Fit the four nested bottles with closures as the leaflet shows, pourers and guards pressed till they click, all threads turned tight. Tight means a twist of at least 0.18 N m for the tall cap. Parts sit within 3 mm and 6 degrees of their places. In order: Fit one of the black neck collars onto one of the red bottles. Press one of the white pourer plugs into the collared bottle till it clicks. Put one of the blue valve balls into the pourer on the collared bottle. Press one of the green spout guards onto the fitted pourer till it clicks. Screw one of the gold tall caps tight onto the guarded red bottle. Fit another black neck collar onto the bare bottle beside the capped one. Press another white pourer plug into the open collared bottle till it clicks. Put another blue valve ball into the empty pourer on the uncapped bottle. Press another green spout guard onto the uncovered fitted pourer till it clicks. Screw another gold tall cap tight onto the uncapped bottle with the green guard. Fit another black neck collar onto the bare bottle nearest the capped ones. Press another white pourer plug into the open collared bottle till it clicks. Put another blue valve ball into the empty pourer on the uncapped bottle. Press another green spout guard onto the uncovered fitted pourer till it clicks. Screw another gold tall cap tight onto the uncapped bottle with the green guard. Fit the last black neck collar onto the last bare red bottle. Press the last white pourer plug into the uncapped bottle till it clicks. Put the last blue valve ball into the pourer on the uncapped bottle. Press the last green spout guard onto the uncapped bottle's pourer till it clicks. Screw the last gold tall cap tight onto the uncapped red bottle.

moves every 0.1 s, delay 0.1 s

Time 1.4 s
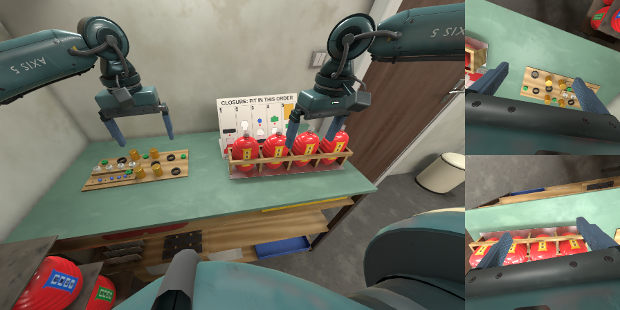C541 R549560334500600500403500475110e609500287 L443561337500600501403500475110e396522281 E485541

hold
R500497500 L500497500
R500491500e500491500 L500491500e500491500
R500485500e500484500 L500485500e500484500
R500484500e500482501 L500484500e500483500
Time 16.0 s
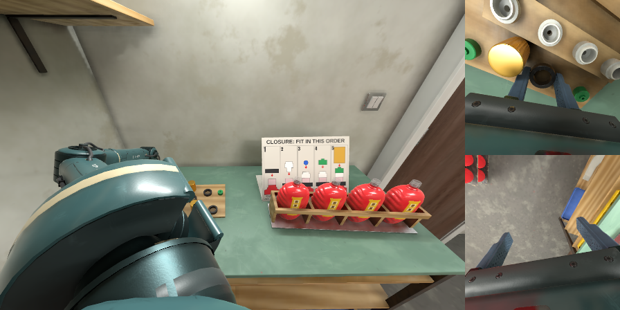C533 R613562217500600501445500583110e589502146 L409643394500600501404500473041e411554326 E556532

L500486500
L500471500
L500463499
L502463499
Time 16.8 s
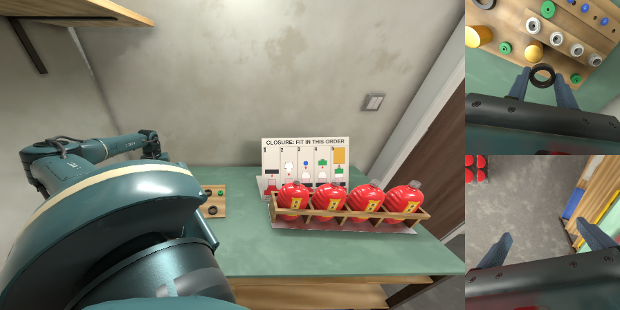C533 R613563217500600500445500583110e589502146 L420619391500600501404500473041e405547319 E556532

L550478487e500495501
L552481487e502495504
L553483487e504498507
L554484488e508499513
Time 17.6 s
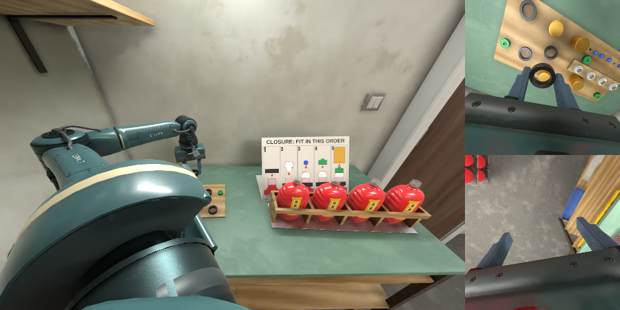C533 R613563217500600500445500583110e589502146 L461605381500600501404500473041e409544325 E556532

L554488488e522499526
L554488487e525499527
L554487487
L554488487
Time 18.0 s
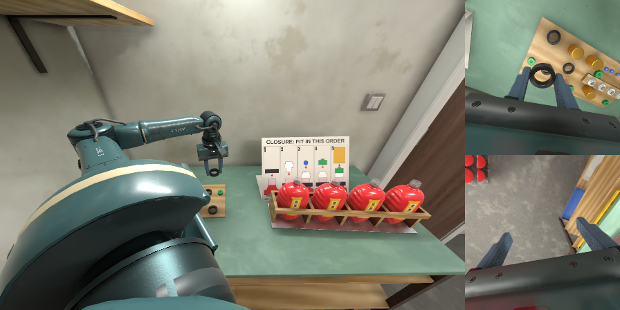C533 R613563217500600500445500583110e589502146 L487599375500600501404500473041e421544338 E556532

L554488487
L554489487
L553489488
L553489488
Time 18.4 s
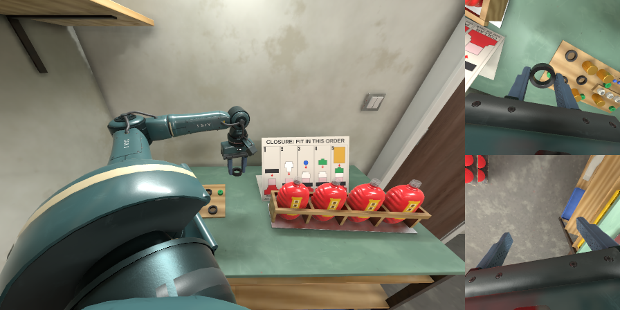C533 R613563217500600501445500583110e589502146 L507594370500600501404500473041e433543347 E556532

L554488488e547493518
L554488487e548491515
L554488487
L554489487
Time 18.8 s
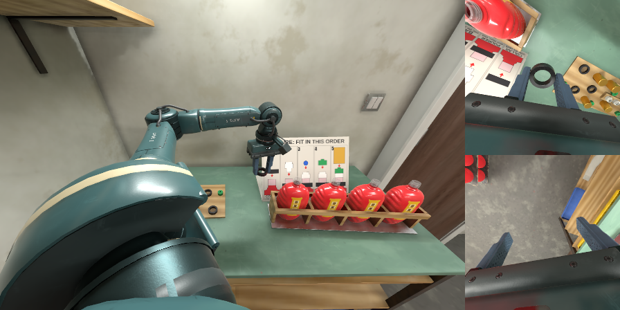C533 R613563217500600500445500583110e589502146 L533589364500600500404500473041e458540356 E556532

L554489487
L553489488
L545490489
L534493492
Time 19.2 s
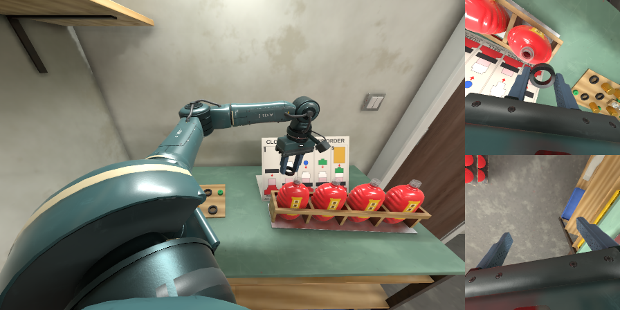C533 R613563217500600500445500583110e589502146 L554584359500600500404500473041e479537357 E556532

L519500496
L507506499
L500507500
hold
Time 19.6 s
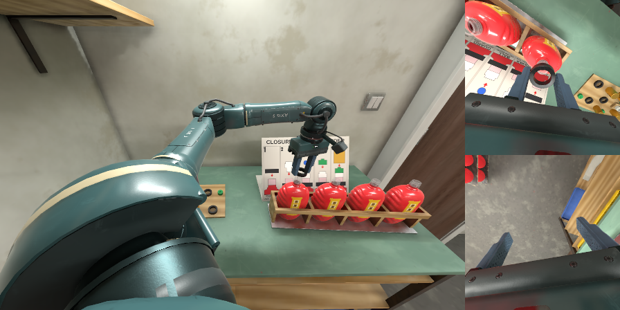C533 R613563217500600500445500583110e589502146 L559585358500600501404501473041e484538356 E556532

hold
hold
L500501501
L500503501
L500505501
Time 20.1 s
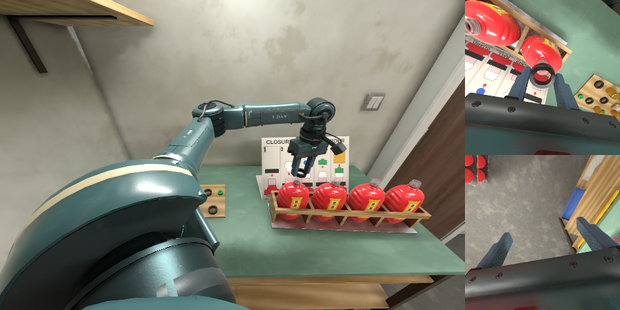C533 R613563217500600501445500583110e589502146 L559586358500600500404501473041e484538357 E556532

L500506501
L500506501
L500506500
L500505500
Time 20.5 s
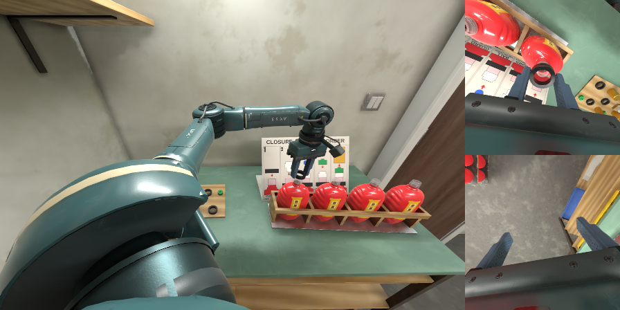C533 R613563217500600501445500583110e589502146 L559588358500600501404501473041e484539357 E556532

L500505500
L499506500
L499506500
L500505500
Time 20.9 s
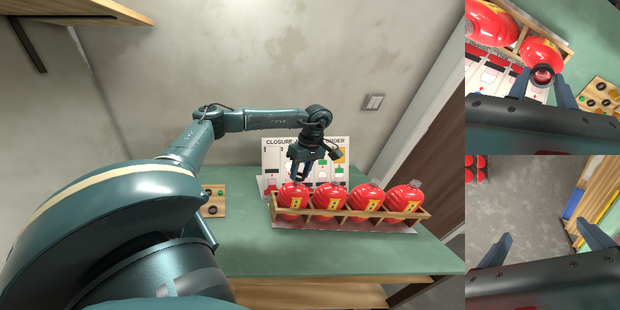C533 R613563217500600501445500583110e589502146 L559591358500600501404500473041e484540357 E556532

L501505500
L500506500
L500506500
L500505500
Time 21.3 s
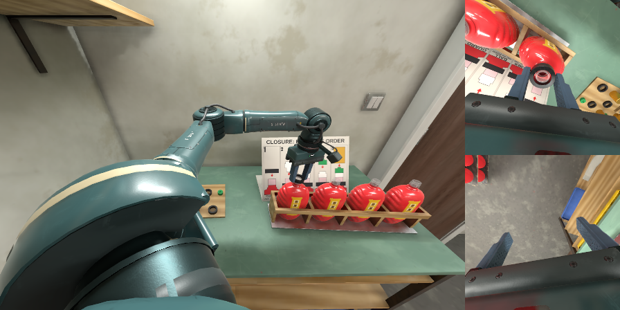C533 R613563217500600501445500583110e589502146 L559593358500600501404501473041e484541357 E556532

L500505500
L500505500
L500506500
L500506500
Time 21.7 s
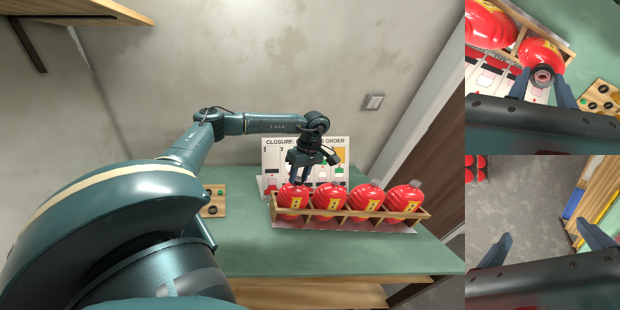C533 R613563217500600501445500583110e589502146 L559595358500600501404500473041e484542357 E556532

L500505500
L500504500
hold
hold
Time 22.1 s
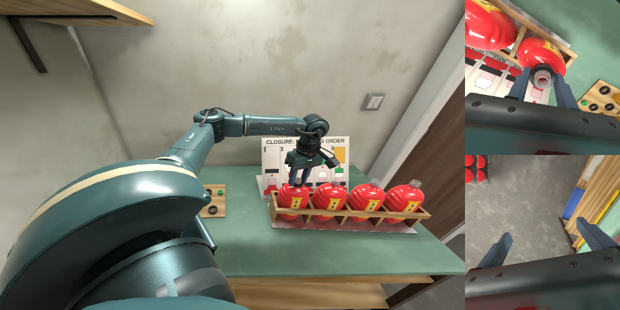C533 R613563217500600501445500583110e589502146 L559597358500600501404501473041e484542357 E556532

hold
L500499500500500500511
hold
L500500500
hold
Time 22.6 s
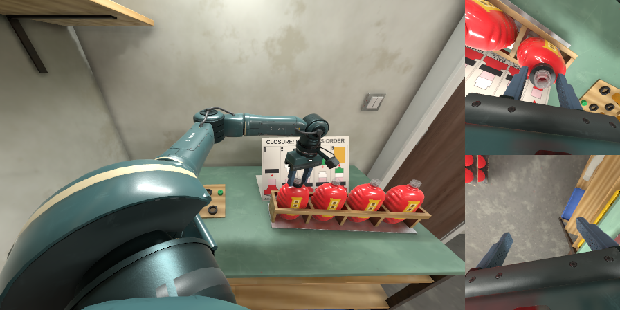C533 R613563217500600501445500583110e589502146 L559597358500600501404501473052e484542357 E556532

L500491500
L500473500
L490466501500500500473
L472474503500499500500e473487502
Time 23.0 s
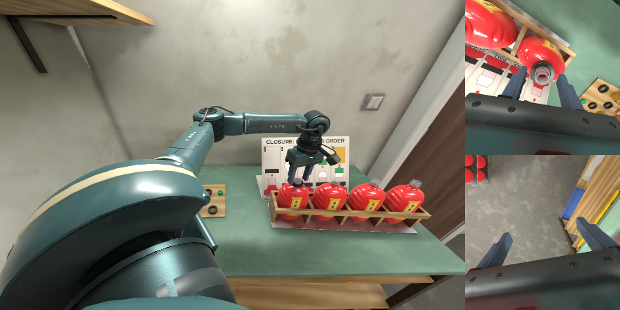C533 R613563217500600501445500583110e589502145 L559590358501600501404501473052e482539357 E556532

L456487505e457493502
L448497506
L445504506499499501500
L445508506499498501500
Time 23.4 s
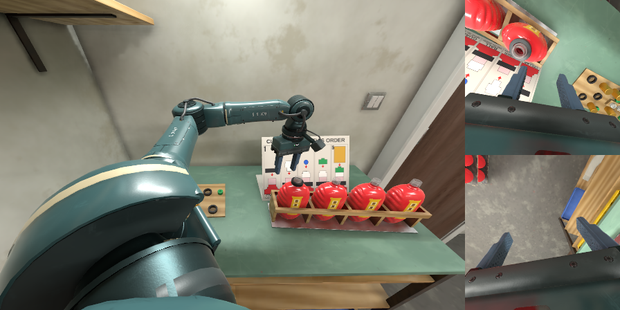C533 R613562217500600501445500583110e589502146 L543584360501600501404501472052e468537357 E556532

L446512506
L447513506500499500500
L447514506500498500500
L447515506
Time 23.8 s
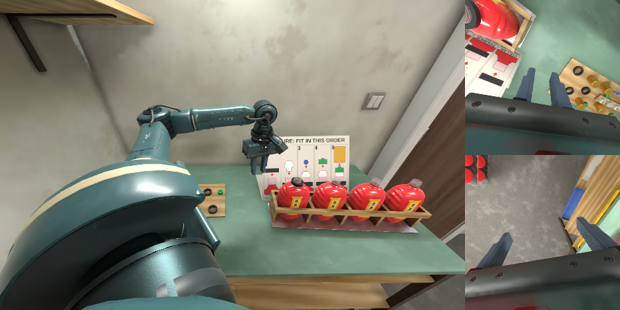C533 R613562217500600501445500583110e589502146 L520589362501600500405501470025e446541353 E556532

L447515506500499501500
L447515506500499501500
L448516506500498500500
L448516506
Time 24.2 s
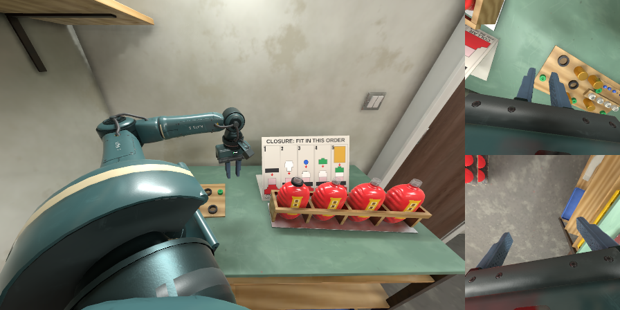C533 R613562217500600501445500583110e589502146 L495596365501600501405501468025e422544339 E556532

L447516506500499500500
L447516506500498501500
L448516506
L448516506
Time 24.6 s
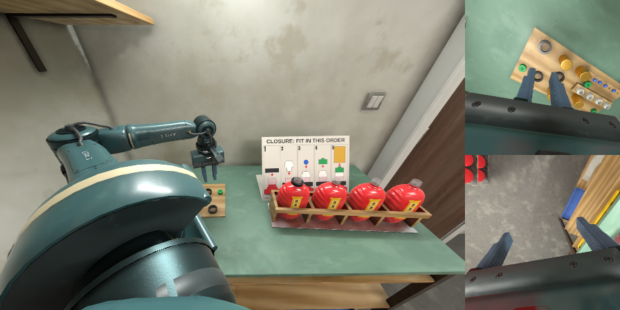C533 R613562217500600501445500583110e589502146 L473603368501600500406501466025e409543325 E556532

Re501500500 L448516506500499500500e481501469
L448516506500498500500e485502472
L448516506500498500500e488502474
L447516506e490500478
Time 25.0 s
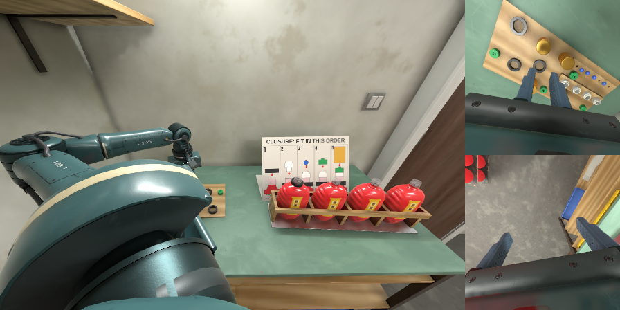C533 R613562217500600501445500583110e589503146 L454609370501600500407501464025e403544315 E556532

L447516506500498500500e492502480
L447516506e493503482
L448516506e495502486
L448516506500499501500e497503491
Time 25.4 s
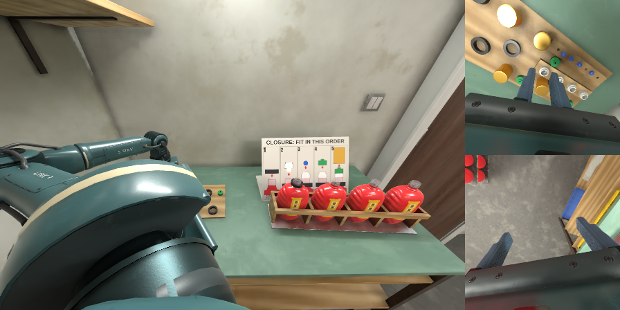C533 R613563217500600501445500583110e589503145 L428618373501600500408501462025e399545305 E556532

L448515507500498501500e498505493
Re499498500 L448515506e499508497
L450515506501498500500e500509499
L453514506e502508503
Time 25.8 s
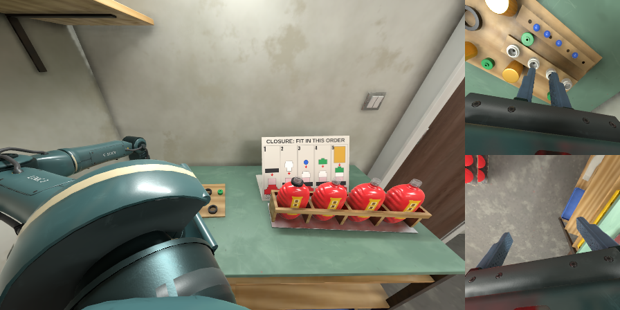C533 R613562217500600501445500583110e589502146 L406624375501600500408501460025e398548304 E556532

L461511505500499501500e503508506
L471508504500499501500
L482506502
L492502501
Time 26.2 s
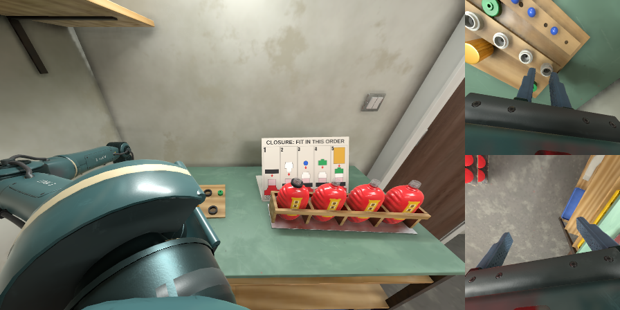C533 R613563217500600500445500583110e589502146 L391629377501600500409501458025e399551306 E556532

L498500500
hold
hold
L500507500
L500513500
